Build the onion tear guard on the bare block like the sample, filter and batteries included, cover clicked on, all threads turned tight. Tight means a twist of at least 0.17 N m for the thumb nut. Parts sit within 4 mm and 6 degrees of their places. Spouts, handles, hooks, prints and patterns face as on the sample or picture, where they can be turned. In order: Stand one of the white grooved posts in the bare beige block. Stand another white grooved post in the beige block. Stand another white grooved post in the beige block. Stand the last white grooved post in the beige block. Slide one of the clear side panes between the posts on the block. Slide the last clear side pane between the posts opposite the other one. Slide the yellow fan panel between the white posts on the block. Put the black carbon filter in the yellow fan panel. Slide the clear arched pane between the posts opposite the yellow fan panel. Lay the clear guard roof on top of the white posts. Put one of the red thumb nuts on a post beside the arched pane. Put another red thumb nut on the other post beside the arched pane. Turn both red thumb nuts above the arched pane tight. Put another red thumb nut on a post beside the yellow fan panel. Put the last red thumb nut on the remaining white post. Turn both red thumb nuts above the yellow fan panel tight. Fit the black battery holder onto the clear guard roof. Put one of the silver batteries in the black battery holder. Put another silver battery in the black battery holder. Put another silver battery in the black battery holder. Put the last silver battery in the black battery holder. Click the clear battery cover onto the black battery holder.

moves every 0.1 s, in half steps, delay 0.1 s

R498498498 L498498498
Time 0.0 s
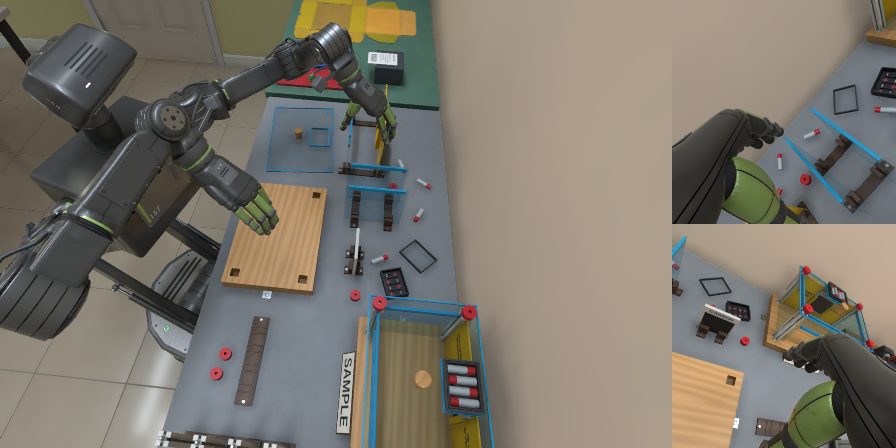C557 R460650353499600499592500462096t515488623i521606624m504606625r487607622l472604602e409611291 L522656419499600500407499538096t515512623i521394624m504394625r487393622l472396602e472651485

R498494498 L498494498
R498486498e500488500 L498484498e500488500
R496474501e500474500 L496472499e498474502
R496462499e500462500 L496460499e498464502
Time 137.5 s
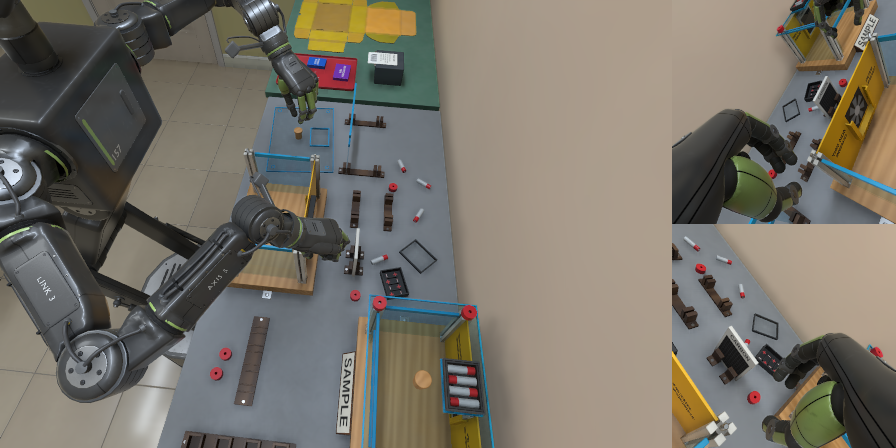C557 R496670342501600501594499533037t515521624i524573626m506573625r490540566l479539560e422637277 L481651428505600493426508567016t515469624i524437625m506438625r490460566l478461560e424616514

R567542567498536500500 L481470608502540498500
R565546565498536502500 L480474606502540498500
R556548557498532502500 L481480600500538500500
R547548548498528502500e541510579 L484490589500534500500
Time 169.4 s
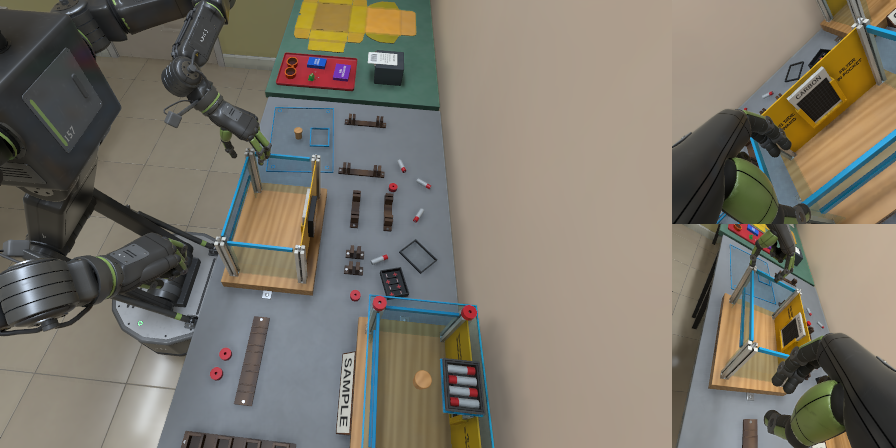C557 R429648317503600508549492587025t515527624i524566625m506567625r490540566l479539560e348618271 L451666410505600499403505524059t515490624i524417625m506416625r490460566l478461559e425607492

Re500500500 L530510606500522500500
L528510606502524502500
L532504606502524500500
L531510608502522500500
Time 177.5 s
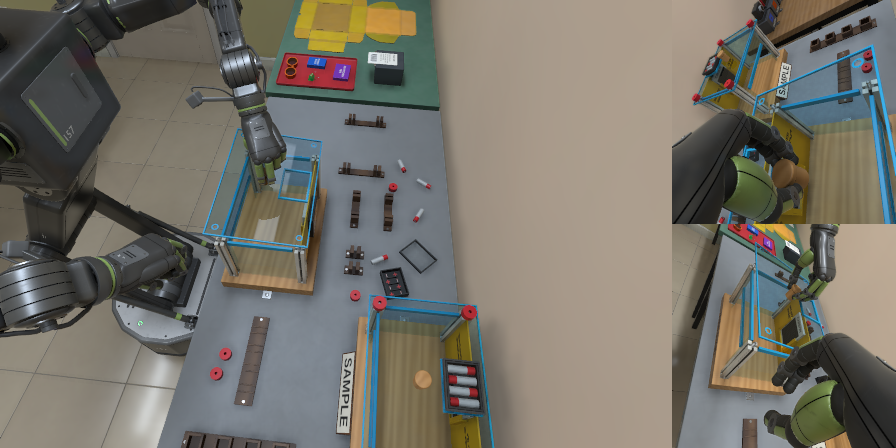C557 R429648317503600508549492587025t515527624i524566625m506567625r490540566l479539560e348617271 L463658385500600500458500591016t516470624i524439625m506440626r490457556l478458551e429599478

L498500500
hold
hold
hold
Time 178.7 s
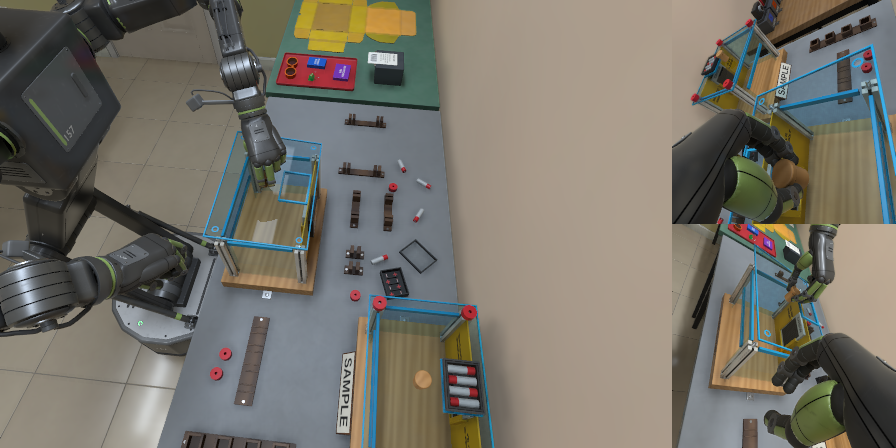C557 R429648317503600508549492587025t515527624i524566625m506567625r490540566l479539560e348617271 L463659384500600500458500591016t516470624i524439625m506440626r490457556l478458551e429599477

L495508503499502494500
L495514503498502489500
L495516505498502488500
L495514503500504490500
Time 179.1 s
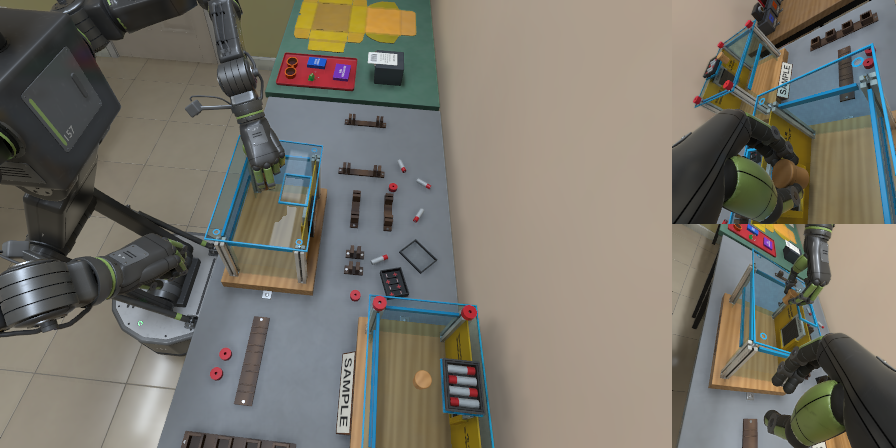C557 R429648317503600508549492587025t515527624i524566625m506567625r490540566l479539560e348617271 L463662384506600500459503591016t516470624i524439625m506440626r490457556l478458551e429600478

L495510503499502494500m500509496
L496504501499502496500
hold
L497496504500500498500
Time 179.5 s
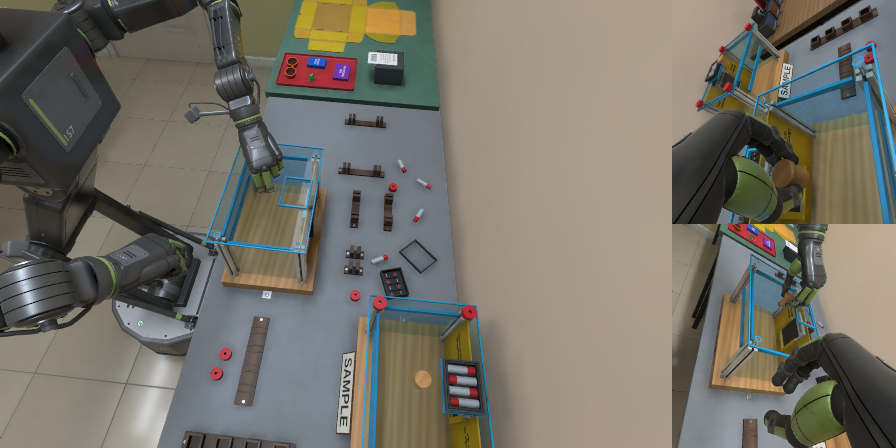C557 R429648317503600508549492587025t515527624i524566625m506567625r490540566l479539560e348617271 L463665384510599499460505592016t516471624i524439625m507440626r490457556l478458551e429600479

L497496504
hold
hold
L498496502
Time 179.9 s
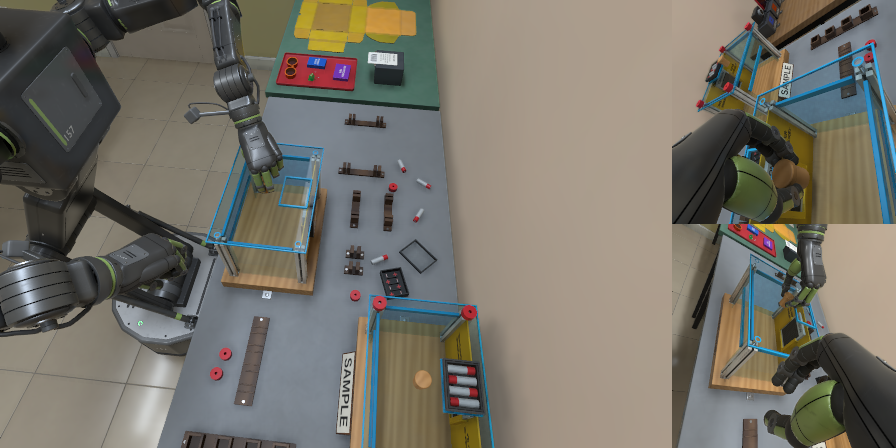C557 R429648317503600508549492587025t515527624i524566625m506567625r490540566l479539560e348617271 L463665384511599499460505592016t516471624i524439625m507440626r490457556l478458551e429600479

L498498502
L498500502500498498500
L498504502e499492492
L498506502e502498490
L498506502500500498500
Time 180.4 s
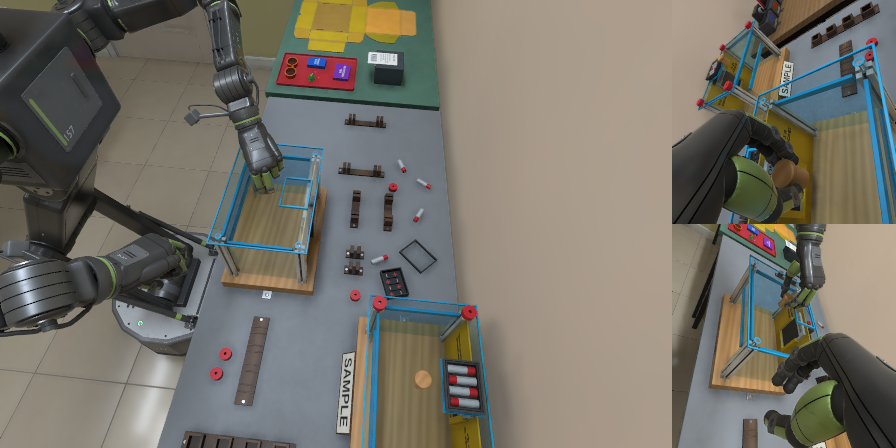C557 R429648317503600508549492587025t515527624i524566625m506567625r490540566l479539560e348617271 L463666384511599500459505591016t516471624i524439625m507440626r490457556l478458551e429600478

L498504502
L496504501
hold
hold
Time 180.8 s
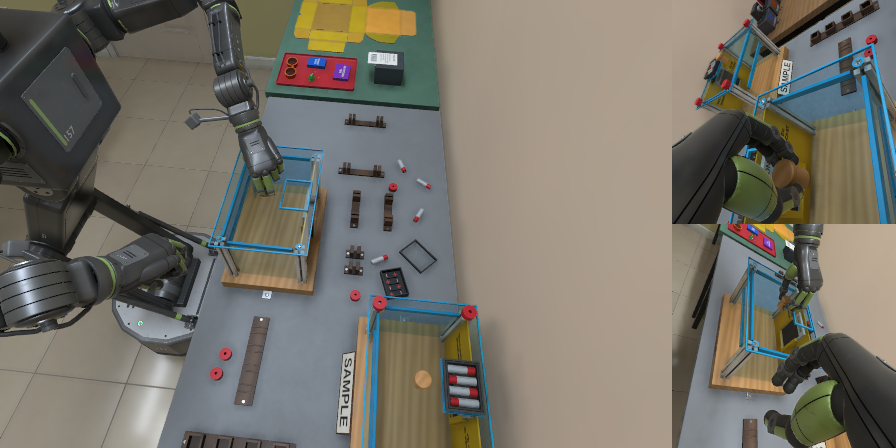C557 R429648317503600508549492587025t515527624i524566625m506567625r490540566l479539560e348617271 L463668384512599500459505591016t516471624i524439625m507440626r490457556l478458551e429601478

hold
L498498502498500498500
L497502504
L497506504
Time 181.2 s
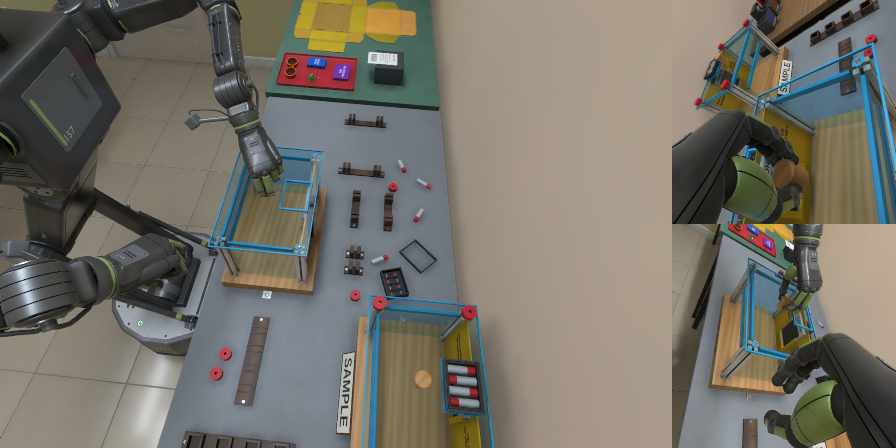C557 R429648317503600508549492587025t515527624i524566625m506567625r490540566l479539560e348617271 L463668384512599500459505591016t516471624i524439625m507440626r490457556l478458551e429601478

L498504502
L496502501
hold
hold
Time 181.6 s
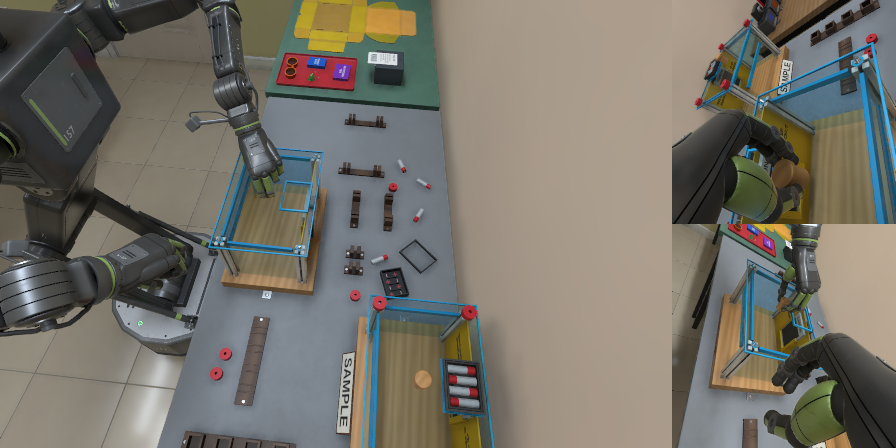C557 R429648317503600508549492587025t515527624i524566625m506567625r490540566l479539560e348617271 L463669384513599499459506591016t516471624i524439625m507440626r490457556l478458551e430602478

hold
L498496502
hold
hold
hold
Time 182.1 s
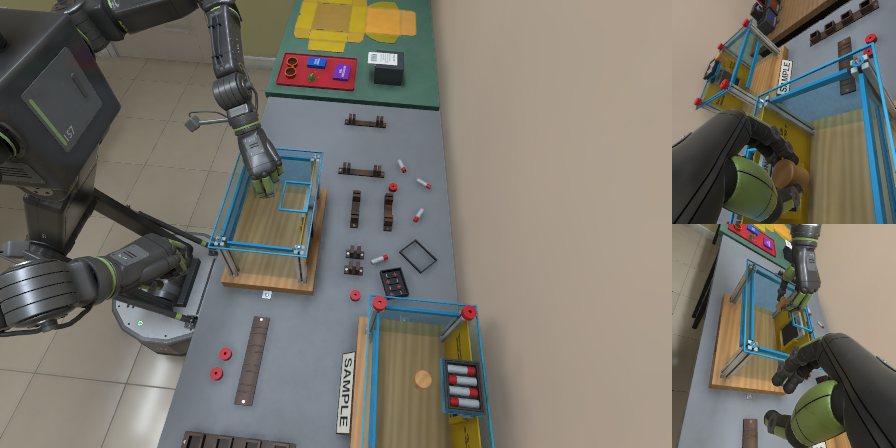C557 R429648317503600508549492587025t515527624i524566625m506567625r490540566l479539560e348617271 L463669384513599500459505591016t516471624i524439625m507440626r490457556l478458551e430602478

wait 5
L497498504t501490497i498506498m499506497
L497500504t500498499i500501499m500501499
L499502504t500502500i500499500m500498500
Lt500503500i500497500m500496500
Lt500506500i500492500m500491500r500501501l500501501
Lt500513500i500483499m500485499r500503503l501502503
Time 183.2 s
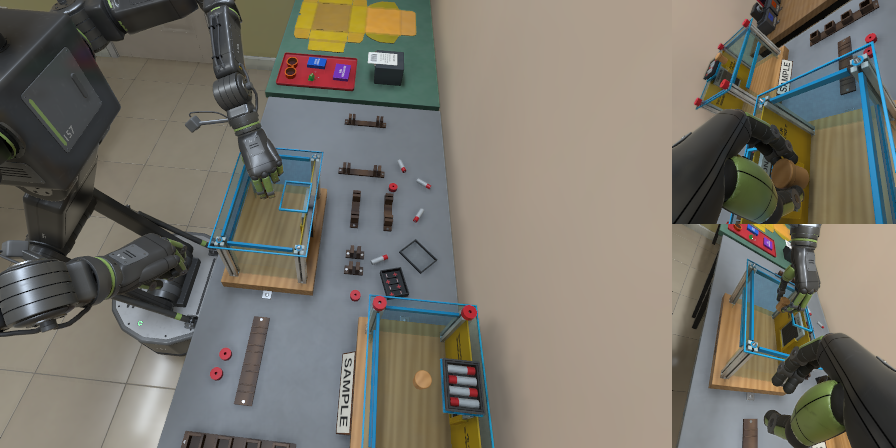C557 R429648317503600508549492587025t515527624i524566625m506567625r490540566l479539560e348617271 L463669384513599500459506591020t516473624i525437625m507438626r490457556l478458551e430602478

Lt500509500i500487500m500488500r500502506l501502506
Lt500504500i499494500m500494500r500501506l500501503
Lr500500503l500500502
Lr500500502l500500502
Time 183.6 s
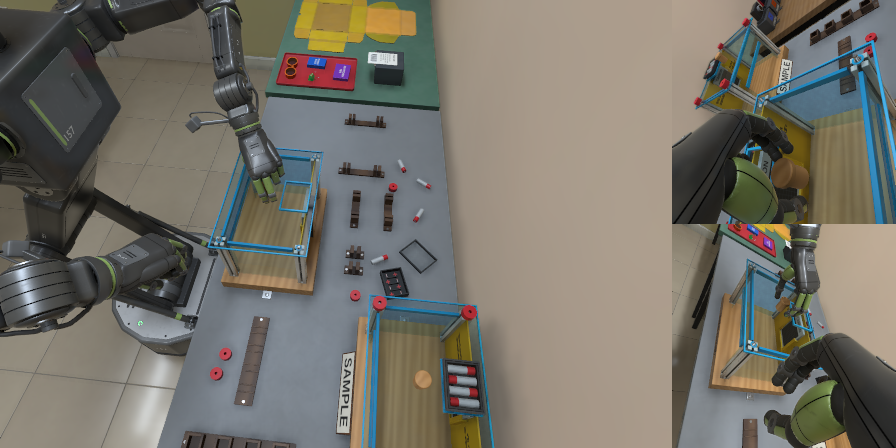C557 R429648317503600508549492587025t515527624i524566625m506567625r490540566l479539560e348617271 L463670384513599500459506591045t515483624i524423625m507424625r490459562l478460556e430602478

Lr500500502
L498496502r500500502
L498494502r500500502l500500502
L498494502r500500502
L498494502
Ll501501501
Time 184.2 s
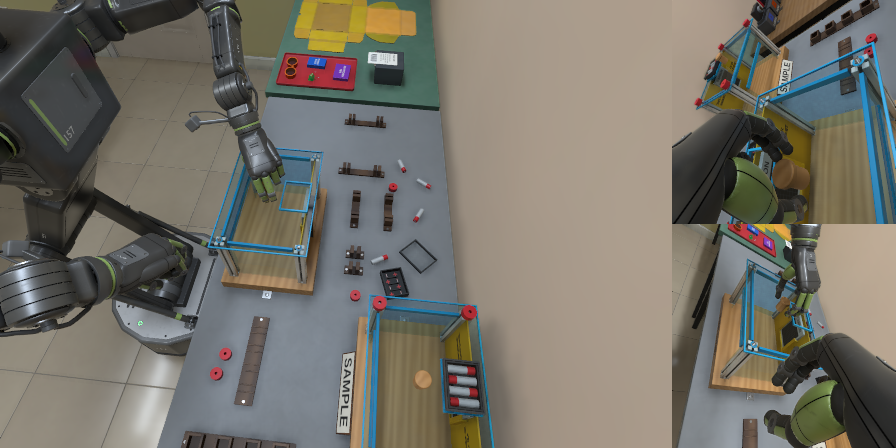C557 R429648317503600508549492587025t515527624i524566625m506567625r490540566l479539560e348617271 L463669384513599500459506591044t516482624i524424625m507424625r490460565l478460559e430602478

hold
hold
R500508500500510500500t500492500i500509500m500508500 L497476504
R503522496500520502500t500484500i500516500m500516500 L497452506
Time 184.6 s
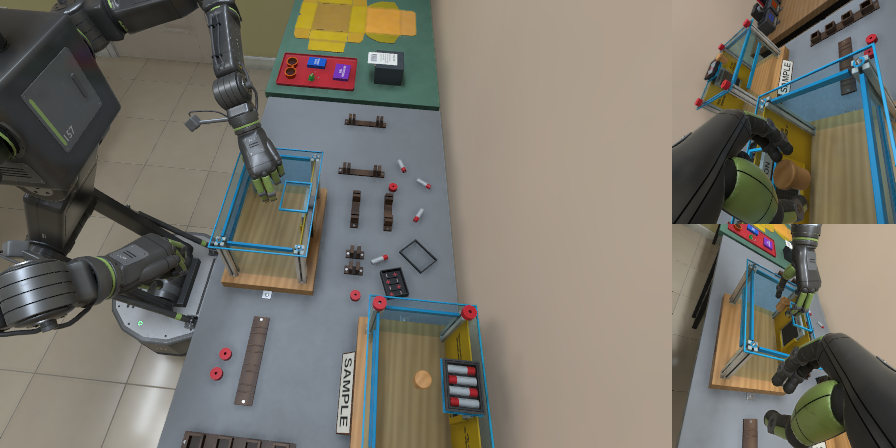C557 R429648317503600508550492586025t515527624i524567625m506567625r490540566l479539560e348617271 L463669384513599500459505591044t516482624i524424625m507424625r490460566l479461560e429601478

R503536492500528502500 L496440514
R506544491498534502500i500508500 L492442527
R508548489498538502500 L488450561500502502500e475476557
R510548489500540502500 L483458591497502504500
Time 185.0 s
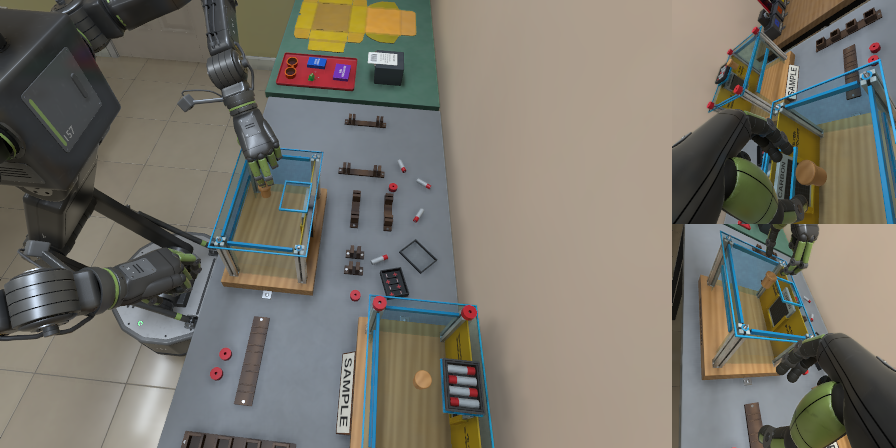C557 R431656314503600506568494573056t515512624i524582625m506582626r490540566l479539560e343617271 L462657388513599499460506591044t516482624i524424625m507424625r490460566l479461560e427597482

R510548489500540502500 L481468608497502504500
R509548491498538502500 L478474610497502504500
R508548489498538502500 L478480610497502504500
R508550487500540502500 L478482610499502504500e437518587
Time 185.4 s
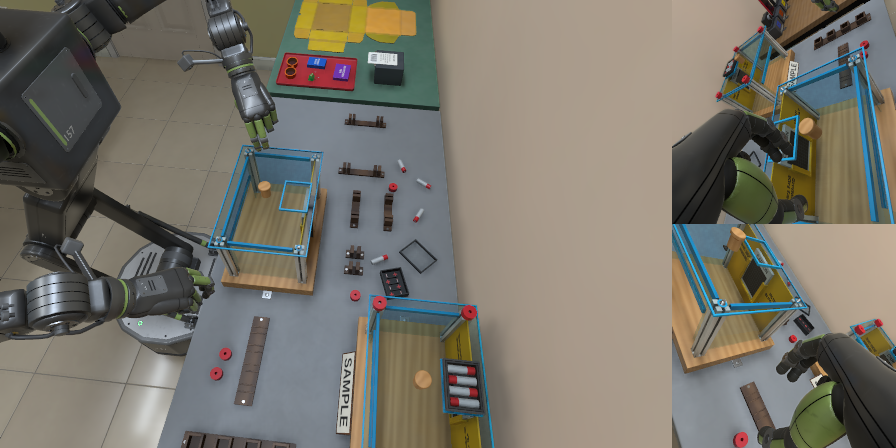C557 R433668312502600504586496550057t515511624i524583625m506583626r490540566l479539560e341617271 L458650410511599497461507592044t516482624i524424625m507424625r490460566l479461560e418596502

R508550487500540502500 L478484610499504504500e430516582
R508548487498538502500 L480482610497504504500
R508548489498540502500 L480482612497502504500
R510548489498540502500 L478482614499502504500
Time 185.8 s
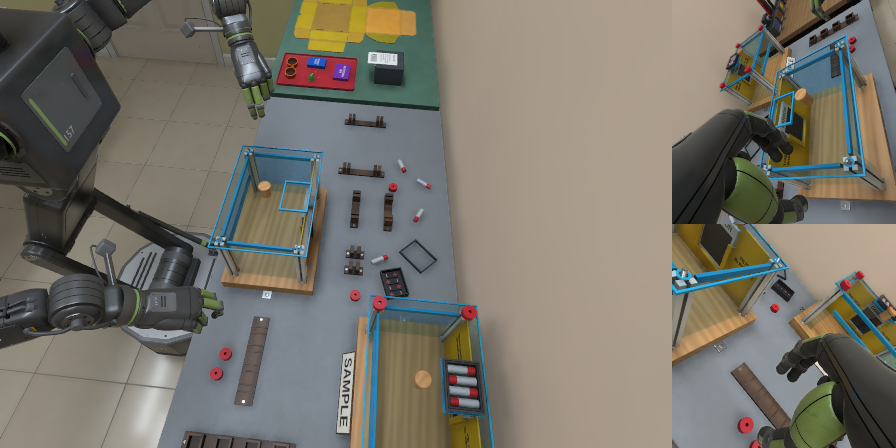C557 R435679308502600502597498523057t515511624i524583625m506583626r490540566l479539560e341618271 L453647433508600495463508593044t516482624i524424625m507424625r490460566l479461560e403601520

R510548487498540502500 L478484612499502504500
R508550485498540502500 L480484610499502506500
R510550487500540500500 L480486610499502506500
R510550487500540502500 L480488610499502504500
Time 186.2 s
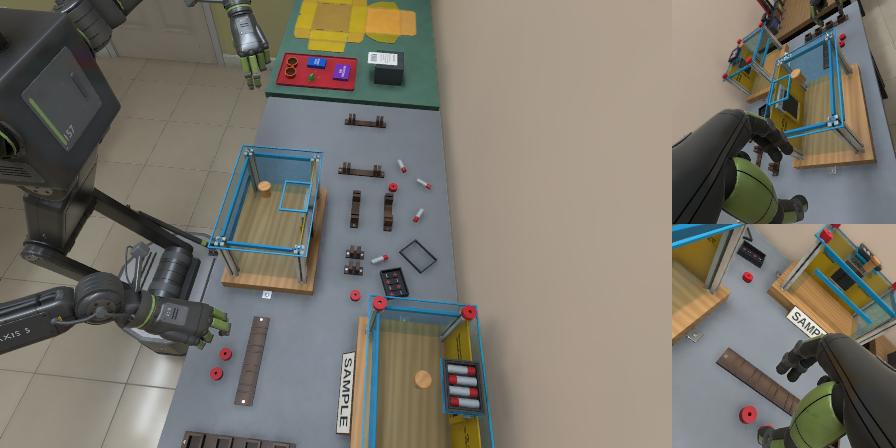C557 R437690305501600501600499494057t515511624i524583625m506583626r490540566l479539560e346621271 L449643457505600493464508593044t516482624i524424625m507424625r490460566l479461560e386608532

R508550485498540502500 L481496604499502504500
R508550485498538502500 L483504592499502504500
R508554487500536502500 L488514565500502502500
R508554489500534502500 L492520537
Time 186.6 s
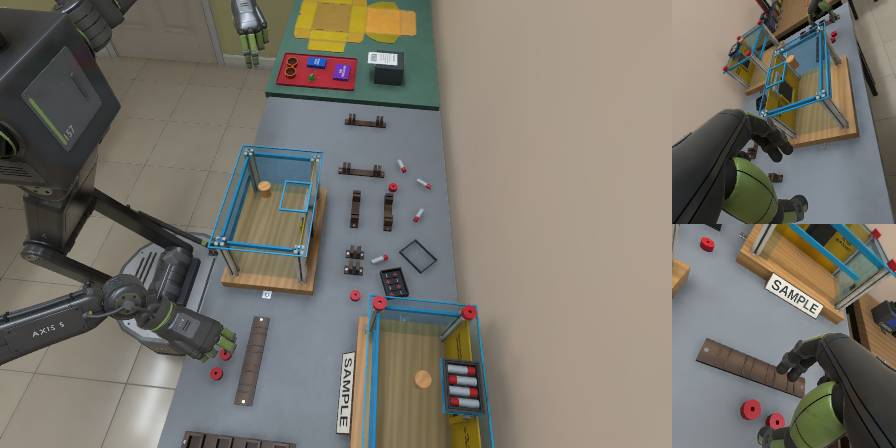C557 R439701302499600500594501466057t515511624i524583625m506583626r490540566l479539560e352627272 L445643478503600491465509593044t516482624i524424625m507424625r490460566l479461560e373613537

R506546491498526502500 L496514514
R503534494498514500500e521516507
R498518498500506500500 L498498500500500500500
R498504500
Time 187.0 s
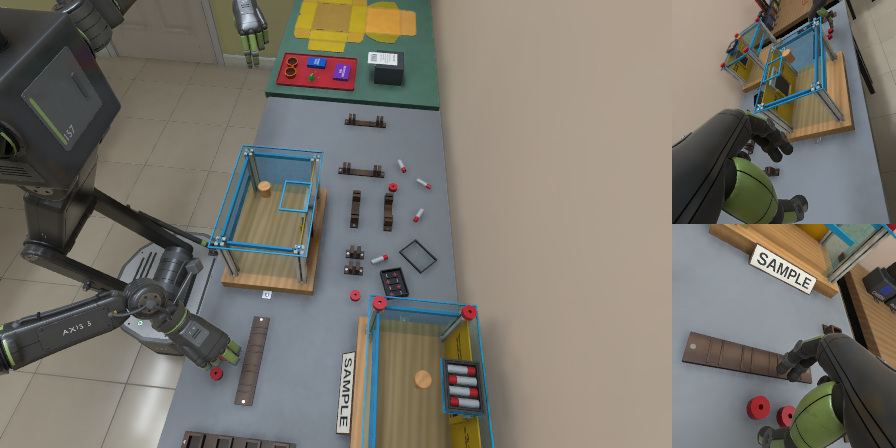C557 R440710301498600499588501452057t515511624i524583625m506583626r490540566l479539560e358634274 L444646481503600492466509593044t516482624i524424625m507424625r490460566l479461560e370614537

hold
hold
hold
L498498498
R498504500t500506500i500495500m500495500
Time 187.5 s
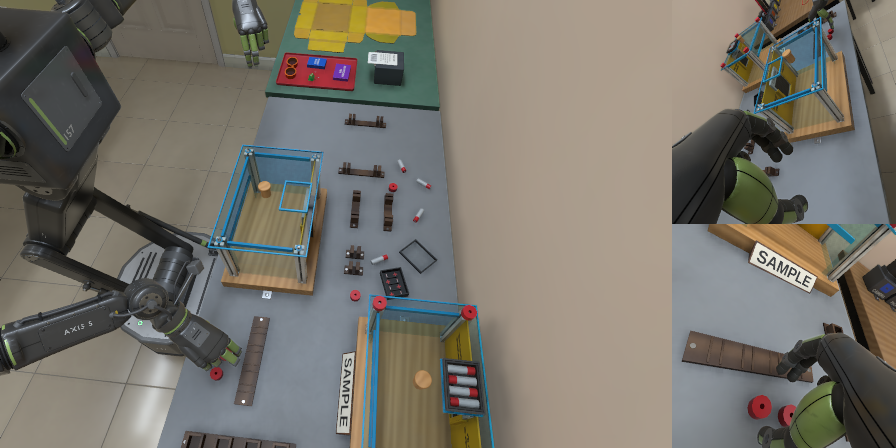C557 R440711301498600499587501451057t515511624i524583625m506583626r490540566l479539560e359634274 L444646481503600491466509593044t516482624i524424625m507424625r490460566l479461560e370614537

R498514500
R498528500i500495500m500495500
R498536498t500504500i500495500m500495500
R498538500t500504500i500495500m500494500
